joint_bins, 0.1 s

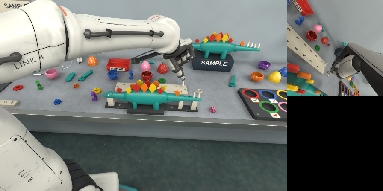R joints 47 -12 118 2 29 -56, 445 -401 109, -1 -48 -88, 97 -22 11, 0, tips 21 53 176, 23 78 178, 9 65 89, -15 61 79, -31 59 72. Torso joints 261. Base. Camera -119 -170 491, 76 -10 -65, -12 -99 1

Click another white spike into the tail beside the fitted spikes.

138 120 131 139 137 108 0 128 128 128 128 128 128 128 128 128 128 128 128 128 128 128 128 128 128 128
